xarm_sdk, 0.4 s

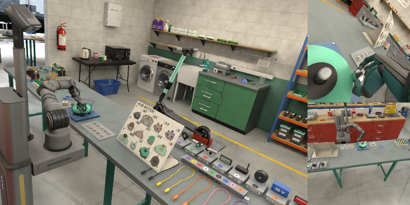R 388 335 68, 1 -1 -100, 29 -96 1, 11, tips 8 23 91, 17 55 93, 6 38 53. Base. Camera -396 -1057 773, 71 62 -34, 69 -71 15
arm.set_servo_cartesian([387.9, 335.0, 67.8, 179.5, -0.4, 17.0])
arm.set_gripper_position(112)
arm.move_thumb(8.1, 23.2, 91.3)
arm.move_index(16.6, 55.2, 92.7)
arm.move_middle(5.7, 37.6, 52.8)
base.move(0.0, 0.0, 0.0)

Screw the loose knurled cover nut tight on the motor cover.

arm.set_servo_cartesian([387.3, 334.2, 68.1, 179.6, -0.2, 16.6])
arm.set_gripper_position(155)
arm.move_thumb(7.7, 19.9, 91.3)
arm.move_index(16.5, 58.3, 92.8)
arm.move_middle(5.7, 37.7, 52.7)
base.move(0.0, 0.1, 0.0)
